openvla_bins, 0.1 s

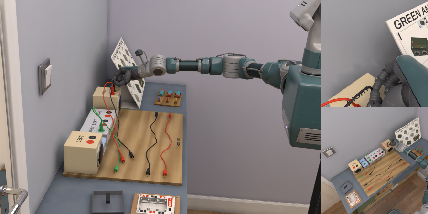R -207 -97 1859, -72 69 -4, -47 -44 76, 0, tips 18 41 104, 19 52 106, 6 45 63, -10 43 56, -22 42 51. Base. Camera 776, 6 -92 -38

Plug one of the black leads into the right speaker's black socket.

127 125 127 128 128 128 0 127 120 132 126 137 132 128 128 130 128 127 132 128 127 129 128 128 128
